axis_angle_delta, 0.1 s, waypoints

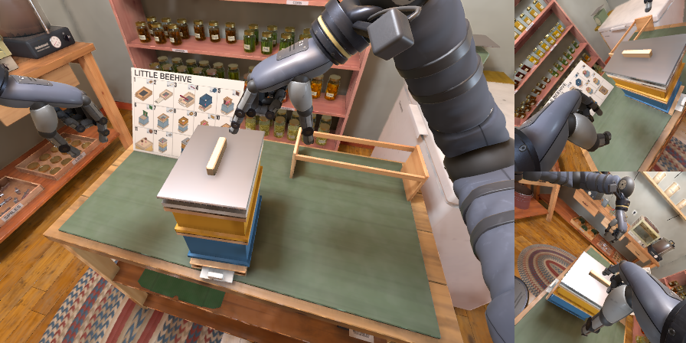R 424 -64 1197, 1 6 -100, 26 96 6, 72, tips 15 -13 123, 15 105 124, 7 44 74, -10 40 66, -21 39 59. L 499 259 1145, 0 0 -100, -71 71 0, 21, tips 15 -21 124, 15 -72 126, 6 -43 74, -10 -40 66, -21 -39 59. Base. Camera 130 -10 1419, 69 -8 -72, -12 -99 0

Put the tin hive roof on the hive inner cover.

right position: -0.3 -0.5 0.3; rotation: -0.98 -0.15 0.10 0.9; gripper: 7.2; thumb: 0.0 0.0 0.0; index: 0.0 0.0 0.0; middle: 0.0 0.0 0.0; ring: 0.0 0.0 0.0; little: 0.0 0.0 0.0
left position: 0.0 0.0 0.0; gripper: 2.1; thumb: 0.0 0.0 0.0; index: 0.1 0.1 0.0; middle: 0.0 0.0 0.0; ring: 0.0 0.1 -0.1; little: 0.0 0.0 0.0
base: 0.0 0.0 0.0
